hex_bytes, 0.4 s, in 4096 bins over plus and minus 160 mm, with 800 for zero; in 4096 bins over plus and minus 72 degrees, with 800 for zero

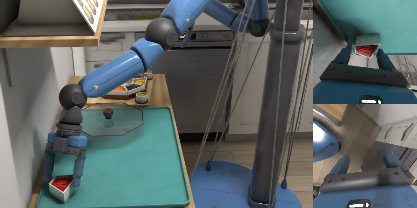R 97 563 1842, -32 93 16, -66 -34 66, 94. L -252 655 863, -13 88 -45, 96 0 -28, 75. Base. Camera 1479, 0 44 90, 100 0 0

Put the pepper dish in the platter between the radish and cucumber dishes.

8008008008008008000007FD80480080080080079E800800800
